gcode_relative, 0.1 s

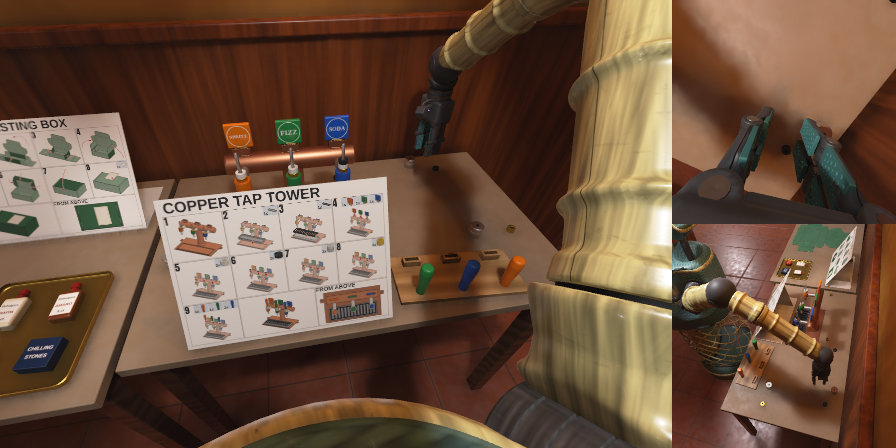R 780 -624 850, 0 1 -100, 100 1 0, 37. Base. Camera 126 -34 1322, 66 -29 -69, -40 -92 0

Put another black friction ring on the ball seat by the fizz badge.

G91 G1 X6.6 Y-16.9 Z-11.7 A0.1 B0.0 C-0.9 S36.9
